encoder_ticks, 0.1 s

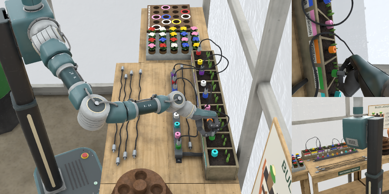R joints 21 71 -35 84 19 -40 20, 557 -577 121, 13 -63 -76, 99 9 10, 3, tips 15 35 106, 18 59 110, 7 45 62, -10 43 56, -22 42 51. Torso joints 763. Base. Camera -40 -1353 1192, 28 69 -67, 92 -40 -3
2283,2851,1653,3005,2260,1597,2277,3,15,35,106,18,59,110,7,45,62,-10,43,56,-22,42,51,763,0,0,2048

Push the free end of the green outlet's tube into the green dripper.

2288,2852,1646,3003,2278,1595,2263,0,20,51,97,22,40,97,7,45,63,-10,43,56,-22,42,51,762,0,0,2048
